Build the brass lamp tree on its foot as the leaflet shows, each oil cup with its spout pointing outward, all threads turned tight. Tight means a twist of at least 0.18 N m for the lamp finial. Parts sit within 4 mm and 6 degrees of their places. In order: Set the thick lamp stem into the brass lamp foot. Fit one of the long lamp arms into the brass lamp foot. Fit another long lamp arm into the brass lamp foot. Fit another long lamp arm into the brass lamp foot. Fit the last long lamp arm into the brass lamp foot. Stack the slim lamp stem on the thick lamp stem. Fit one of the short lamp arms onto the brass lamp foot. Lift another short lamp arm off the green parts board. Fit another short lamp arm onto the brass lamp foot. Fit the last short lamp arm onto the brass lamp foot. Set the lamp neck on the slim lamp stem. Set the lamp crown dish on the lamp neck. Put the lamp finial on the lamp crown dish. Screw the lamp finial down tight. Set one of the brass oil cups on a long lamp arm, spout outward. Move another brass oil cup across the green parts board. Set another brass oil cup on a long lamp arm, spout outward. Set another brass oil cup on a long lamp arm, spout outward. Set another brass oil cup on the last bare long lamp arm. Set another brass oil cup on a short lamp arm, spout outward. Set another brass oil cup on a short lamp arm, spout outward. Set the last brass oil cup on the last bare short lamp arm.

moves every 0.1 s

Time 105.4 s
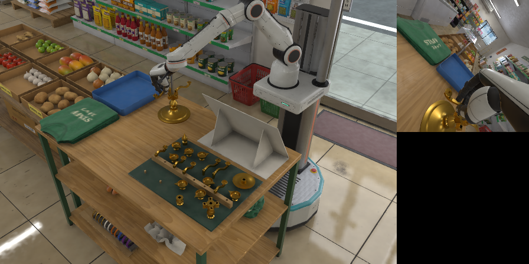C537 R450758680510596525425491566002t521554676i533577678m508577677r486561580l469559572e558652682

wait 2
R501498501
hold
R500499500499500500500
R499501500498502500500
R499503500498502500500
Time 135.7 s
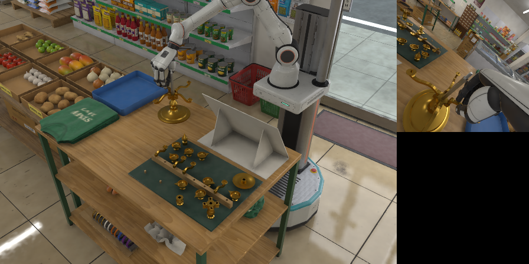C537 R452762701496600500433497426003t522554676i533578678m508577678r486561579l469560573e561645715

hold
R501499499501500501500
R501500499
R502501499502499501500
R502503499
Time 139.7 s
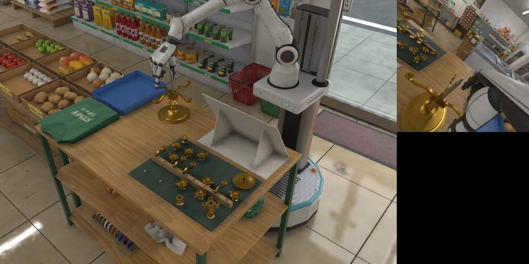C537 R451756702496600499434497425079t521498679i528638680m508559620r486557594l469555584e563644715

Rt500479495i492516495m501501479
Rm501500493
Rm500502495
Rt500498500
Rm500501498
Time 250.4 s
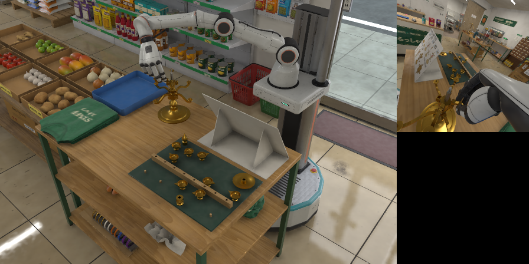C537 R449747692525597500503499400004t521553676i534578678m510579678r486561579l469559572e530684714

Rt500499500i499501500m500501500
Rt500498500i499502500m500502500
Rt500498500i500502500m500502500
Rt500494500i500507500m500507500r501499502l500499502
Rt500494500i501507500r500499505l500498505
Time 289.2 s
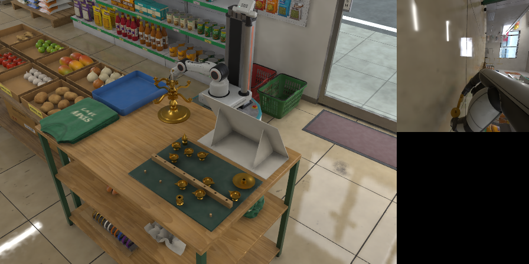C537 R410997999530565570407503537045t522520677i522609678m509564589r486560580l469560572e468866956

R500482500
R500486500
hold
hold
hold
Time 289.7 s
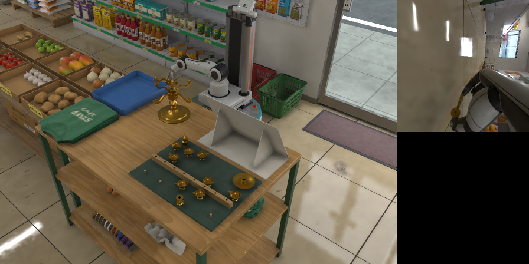C537 R410993999531565570407504537045t522520677i522609678m509564589r486560580l469560572e467860956

hold
R502486498500501500500
R505472495499502501500
R507455493496506504500
R510446492493512506500
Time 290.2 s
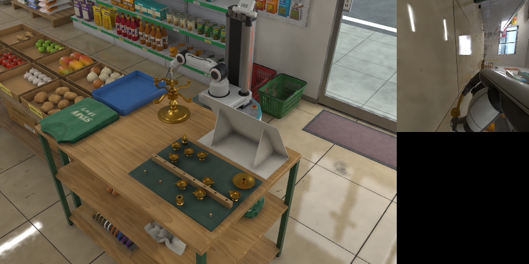C537 R412979999532569566410501543045t522520677i522609678m509564589r486560580l469560572e467848956

R510437492490518511500
R512436491488522514500
R513433492488524517500
R513435491489525518500
R514436491491525518500
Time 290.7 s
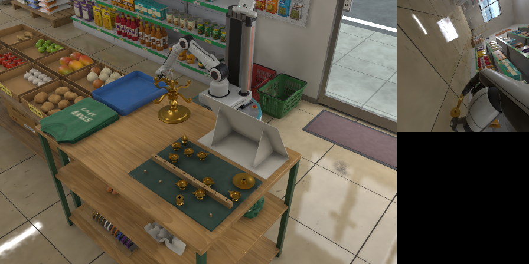C537 R418946999527588538436487576045t522520677i522609678m509564589r486560580l469560572e475813951

R515438490493524518500
R515437489495524520500
R515438489497524520500
R516437488499525520500
R515439487501525519500
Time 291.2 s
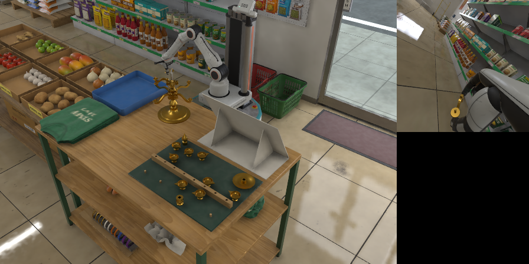C537 R425913999503596527483474595045t522520677i522609678m509564589r486560580l469560572e489788939

R515439486504524518500
R514440486505522516500
R513442487505518513500
R511449488504512508500
R509461491502507504500
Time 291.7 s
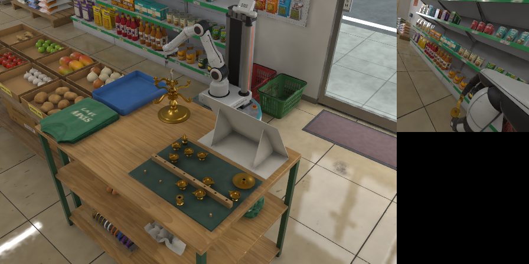C537 R430882999488592537520466592045t522520677i522609678m509564589r486560580l469560572e503774924

R505474495
R503486498
hold
hold
R500499499
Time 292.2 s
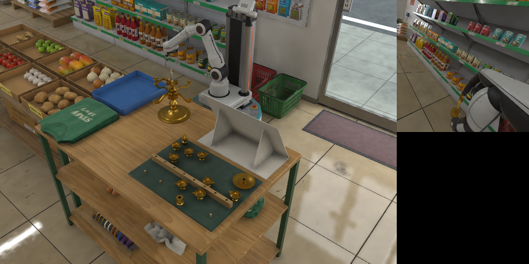C537 R431878999489592537522466592045t522520677i522609678m509564589r486560580l469560572e506772921

hold
hold
R500497500
R500493500e500494500
R501486499e500486500
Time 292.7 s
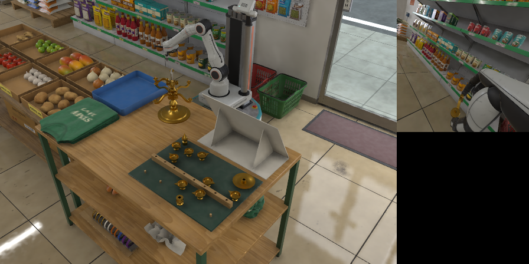C537 R431876999489592537522466592045t522520677i522609678m509564589r486560580l469560572e506771921

R501480499e500480500
R500475499e501478499
R500473500e502478499
R500475500e501479499
R501478499e500480500
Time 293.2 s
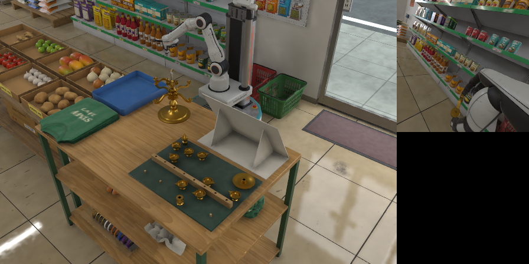C537 R431863999489592537522466592045t522520677i522609678m509564589r486560580l469560572e507760921

R501480499e500480500
R500479499e500480500
R500478499e500480500
R500479499e500480500
R500480500e499480501
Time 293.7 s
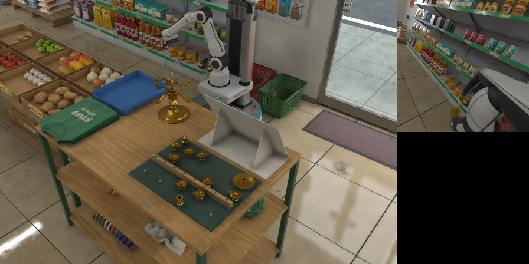C537 R431852999489592537522466592045t522520677i522609678m509564589r486560580l469560572e507749921

R501478500e500479500
R501479499e500480500
R500479499e500480500
R500481499e499480501
R501484499e497481502
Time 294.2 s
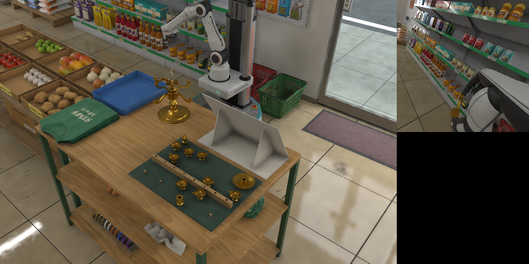C537 R431841999489592537522466592045t522520677i522609678m509564589r486560580l469560572e507737921

R501491499e498488502
hold
hold
hold
hold
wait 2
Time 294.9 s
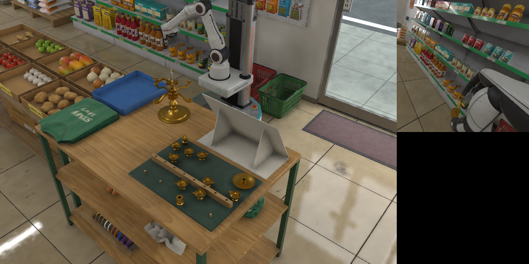C537 R431840999489592537522466592045t522520677i522609678m509564589r486560580l469560572e506734921

R500495500e500497500
R500492500e500493500
R500488499e500490500
R501486499e500487500
R501483499e500483500
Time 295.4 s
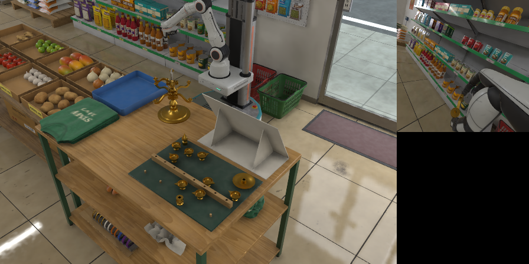C537 R431835999489592537522466592045t522520677i522609678m509564589r486560580l469560572e506730921

R501480499e500481500
R500477499e500480500
R500474499e501479499
R500473499e502478499
R501475499e501478499
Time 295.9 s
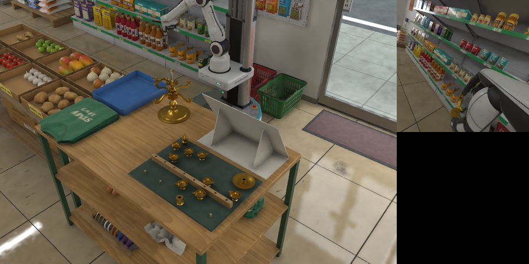C537 R431822999489592537522466592045t522520677i522609678m509564589r486560580l469560572e507719921

R501479499e500479500
R500479500e500480500
R500479500e500480500
R501479499e500480500
R501478499e500480500
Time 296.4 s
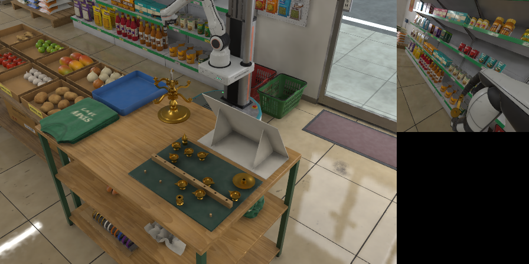C537 R431811999489592537522466592045t522520677i522609678m509564589r486560580l469560572e507708921

R500478499e500479500
R500479499e500479500
R500479499e500479500
R501478499e500480500
R501478499e500479500
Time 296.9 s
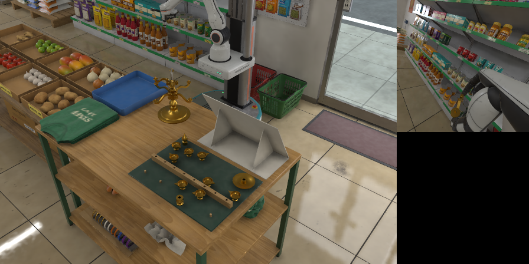C537 R431800999489592537522466592045t522520677i522609678m509564589r486560580l469560572e507696921

R501476499e501478500
R500478499e500479500
R500478499e500479500
R501480499e499480500
R501477499e500479500
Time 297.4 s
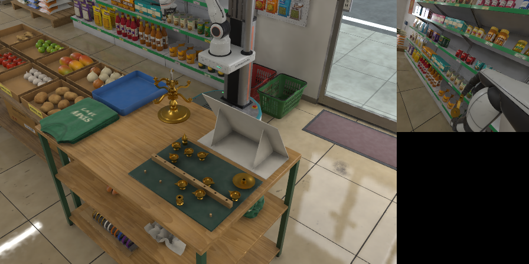C537 R431788999489592537522466592045t522520677i522609678m509564589r486560580l469560572e507685921

R501477499e500479500
R500479499e499480500
R500478499e500479500
R500478499e500479500
R501478499e500480500
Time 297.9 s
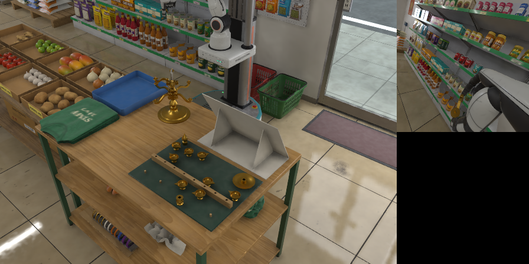C537 R431777999489592537522466592045t522520677i522609678m509564589r486560580l469560572e507673921

R501479499e500480500
R501478499e500479500
R501478499e500479500
R500478499e500479500
R500478499e500480500
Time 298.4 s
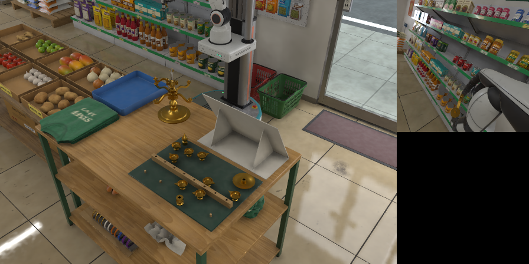C537 R431766999489592537522466592045t522520677i522609678m509564589r486560580l469560572e507662921

R500479499e500480500
R501478499e500480500
R501479499e500480500
R501480499e500480500
R501479499e500480500
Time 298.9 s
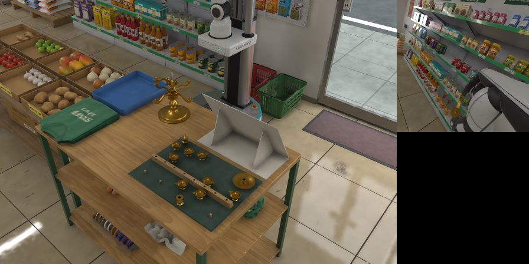C537 R431755999489592537522466592045t522520677i522609678m509564589r486560580l469560572e507651921

R501478499e500480500
R501478499e500480500
R500479499e499480500
R500481499e498480501
R501485499e497481502
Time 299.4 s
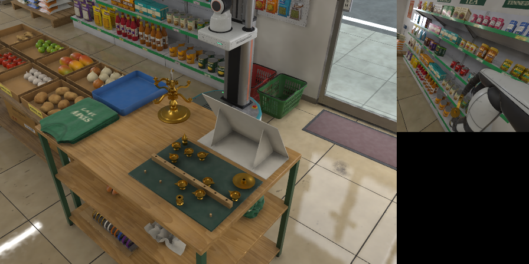C537 R431744999489592537522466592045t522520677i522609678m509564589r486560580l469560572e507640921

R501488499e498486501
R501491499e499492500
Re500496500
hold
hold
hold
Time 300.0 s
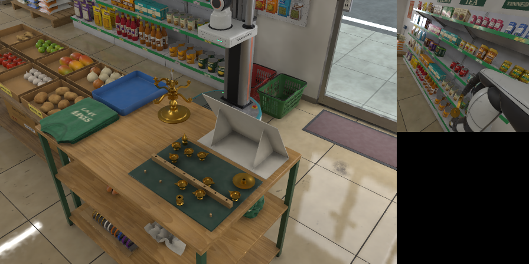C537 R431742999489592537522466592045t522520677i522609678m509564589r486560580l469560572e506636922

hold
hold
B501503500
B503508500
B505514500
B507519500
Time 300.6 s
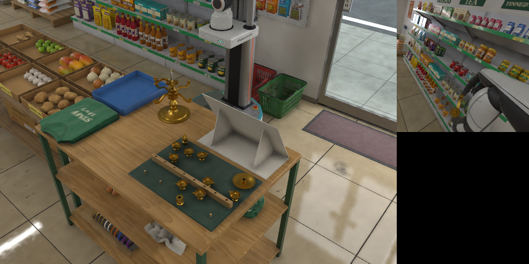C537 R433742999489592537522466592045t522520677i522609678m509564589r486560580l469560572e508635918

R500498498 B509522500
B511527500
B512531501
B513535501
R501498499 B515539500
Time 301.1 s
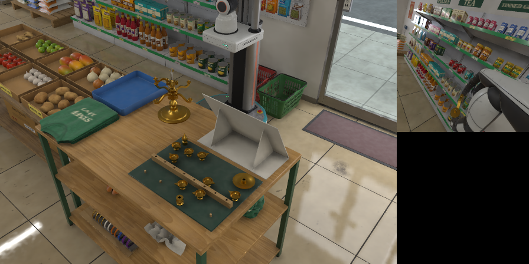C537 R440742999489592537522466592045t522520677i522609678m509564589r486560580l469560572e515636903

B517543500
B519548500
B519551501
B520554501
B521555500
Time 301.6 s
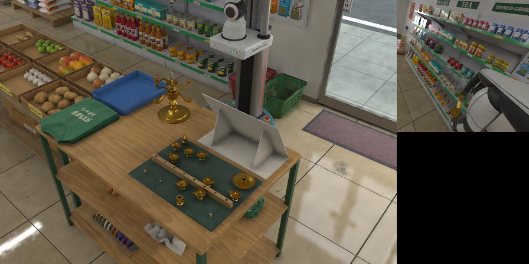C537 R452742979489592537521466592045t522520677i522609678m509564589r486560580l469560572e526635878

B523559500
B524561501
B525564501
B525565501
B526568500
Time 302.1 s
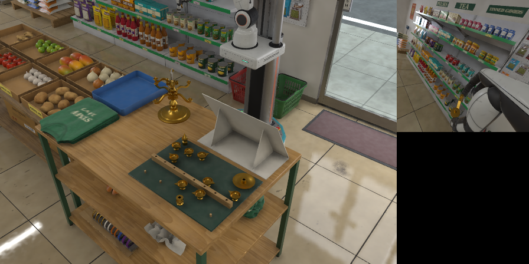C537 R467742945489592537521466592045t522520677i522609678m509564589r486560580l469560572e541636845

B526569500
B526569501
B527569501
B527570501
B527570501
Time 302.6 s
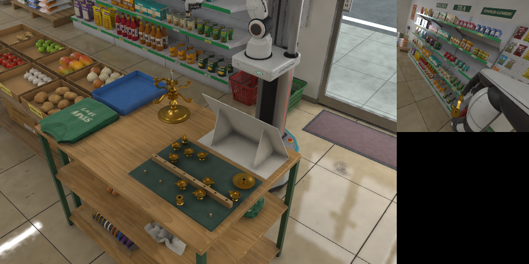C537 R484742908488592537521466592045t522520677i522609678m509564589r486560580l469560572e558636808

B527570500
B526567500
B526568501
B526567501
B525564500
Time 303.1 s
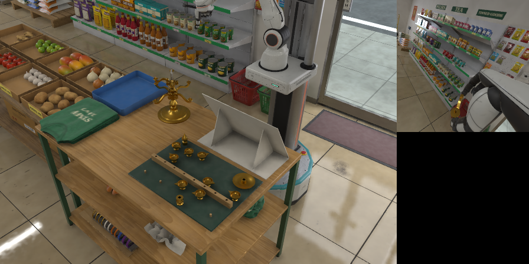C537 R500741871488592537521466592045t522520677i522609678m509564589r486560580l469560572e575636772

B524562500
B522559501
B522558501
B522556501
B520552500
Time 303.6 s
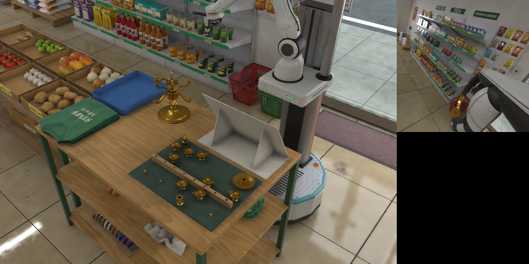C537 R515741840488592537521466592045t522520677i522609678m509564589r486560580l469560572e590636740

B518547500
B517544501
B516541501
B514537500
B513533500
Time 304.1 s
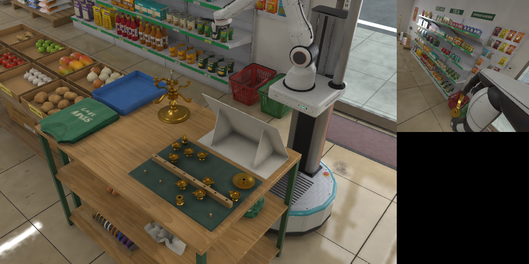C537 R525741818488592537521466592045t522520677i522609678m509564589r486560580l469560572e600636717

B511528500
B510525500
B508520500
B505515500
B503510500
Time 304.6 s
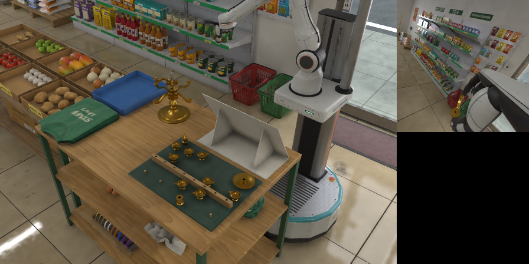C537 R530741807488592537520466592045t522520677i522609678m509564589r486560580l469560572e606636705

B502505500
hold
hold
hold
hold
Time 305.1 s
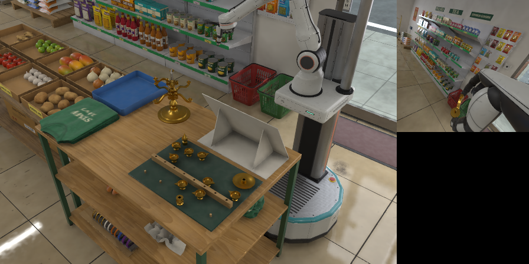C537 R530742807488592537520466592045t522520677i522609678m509564589r486560580l469560572e607636704

R501487497
R501475494
R501470482
R501476468500499500500
R500484453500498500500
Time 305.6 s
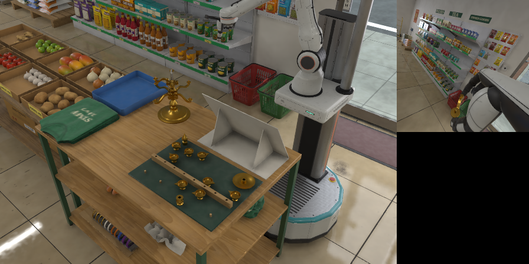C537 R530730797487592537520466592045t522520677i522609678m509564589r486560580l469560572e613632697

R501491444499498501500
R501495439499497501500
R501496437498496501500
R501497437498495501500
R502497437497494501500
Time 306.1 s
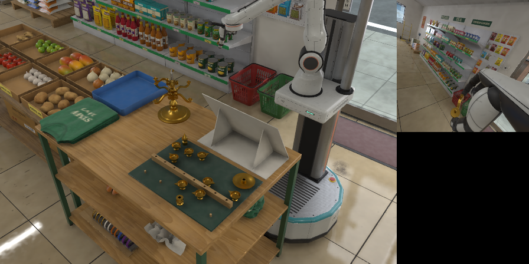C537 R530727764482592536514466593045t522520677i522608678m509564589r486560580l469560572e627628686

R502497438497493502500
R502497439497492502500
R502497438497492502500
R502497439496492502500
R501497439496492501500
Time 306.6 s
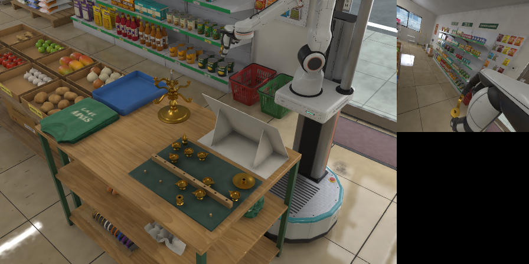C537 R530725730473591531503469595045t522520677i522608678m509564589r486560580l469560572e641628683

R501497439496491501500
R501497438496491502500
R501497438496491502500
R501497439496492501500
R501497439496492501500
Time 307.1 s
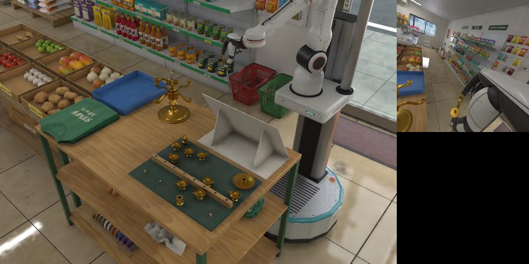C537 R530723696465591523490472595045t522520677i522608678m509564589r486560580l469560572e646628686

R501497440496491501500
R500496438495491501500
R500496439495491501500
R500497438496491502500
R501497440496491502500
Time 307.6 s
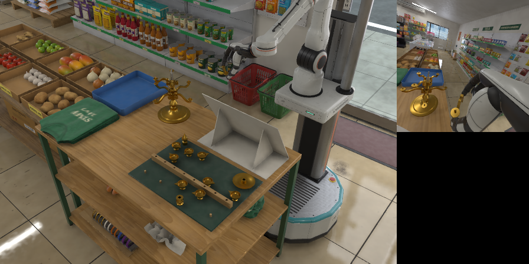C537 R530721662458590513477475594045t522520677i522608678m509564589r486560580l469560572e640628686

R500496439496491501500
R500495439496491501500
R500496439496491501500t502514499r499501499
R501496440496491501500
R500496439496491501500
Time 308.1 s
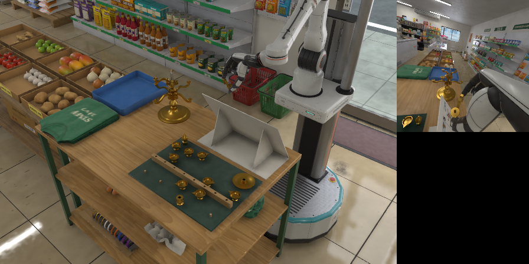C537 R530718629455589503464479591044t523520677i522609678m509564589r485561579l469560572e632628677

R500497438496491501500
R500499439495491501500
R500500440495491502500
R500502440496491502500
R500505439496491501500
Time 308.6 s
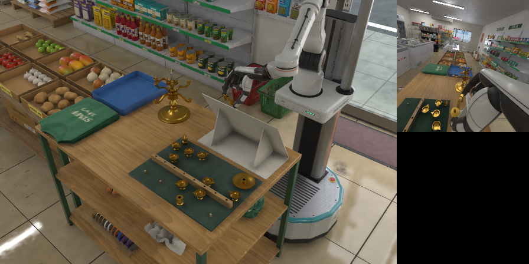C537 R530719595453588491451482586044t523520677i521609678m509564589r485561579l469560572e625631661

R500508440496491501500
R501511441495490502500t500513499
R501515442495490502500
R500520443496491501500
R500524446496492501500
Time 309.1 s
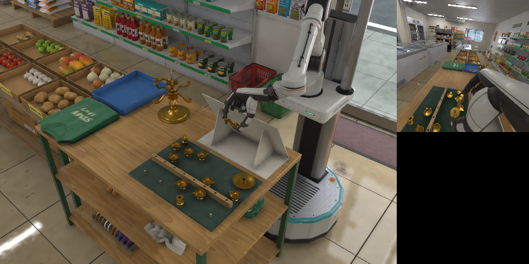C537 R529728562453586480439486578045t522520677i521608678m509564589r485561579l469560572e620639643

R500528450495491501500
R501532454495491501500
R501536459496493501500
R501541461497493501500
R501544463497494501500
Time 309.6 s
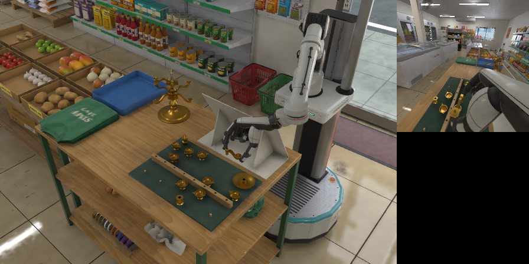C537 R530748538455584470430488571045t522520677i521608678m509564589r485561579l469560572e617652626

R501547464497495500500
R500549465497495500500
R500551466497496500500
R501549472498497501500
R501546480
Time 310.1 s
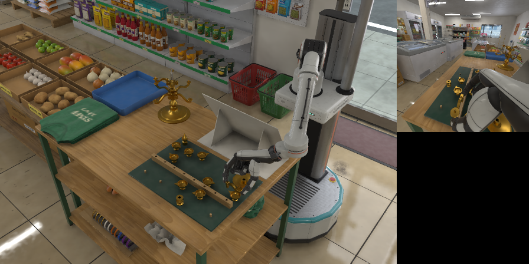C537 R530774520457583466427489567045t522520677i521608678m509564589r485561579l469560572e613673610

R500536491
R500525498
R500511500
R500503501499499499500
hold
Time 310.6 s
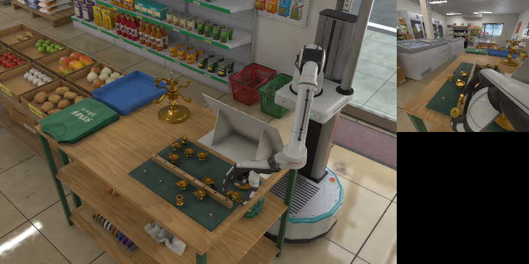C537 R530784518457583464426490566045t522520677i521608678m509564589r485561579l469560572e612681606

hold
hold
hold
Rt500514499
R500499502
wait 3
R499499502498500501500
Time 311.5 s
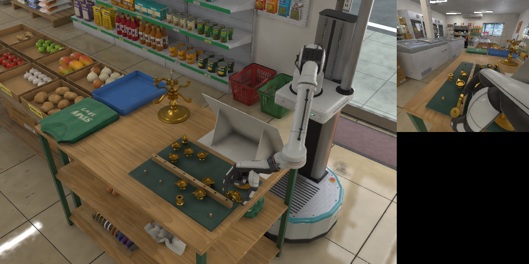C537 R530784518457583464426491566044t522520677i521609678m509564589r485561579l469560572e612680606

R499502504496499502500
R499504505496498501500
R500503503
R500502501499500500500
R501503501
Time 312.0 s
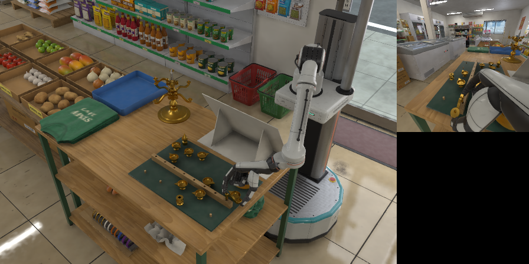C537 R530786518457581459425493565044t522520677i521609678m509564589r485561579l469560572e612679606

R500502502
R500501502
R500501502
R500502501
hold
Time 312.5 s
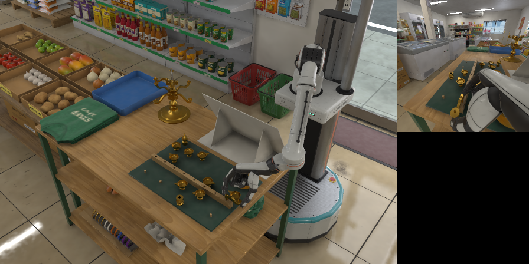C537 R530788518457581460425492565044t522520677i521609678m509564589r485561579l469560572e612680606

hold
hold
R500500501
R501502501
R501503501
R500503501
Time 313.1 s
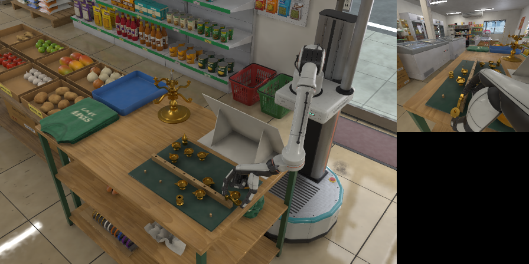C537 R530789518457581460425492566044t521521677i521609678m509564589r485561579l469560572e612681606

R500504501500500501500
R500504501
R501502501501500501500
R501500501
hold
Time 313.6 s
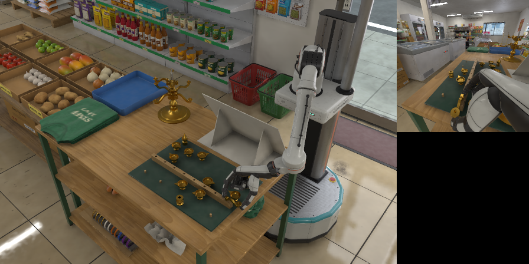C537 R530791518455580461425490565044t521521677i521609678m509564589r485561579l469560572e612683605

hold
R500499501
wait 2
Rt500507499i500494499
Rt500499500i500499500
Ri500501500
Rt500498500i500501500
Rt500498500i500502500
Rt500497500i500502500
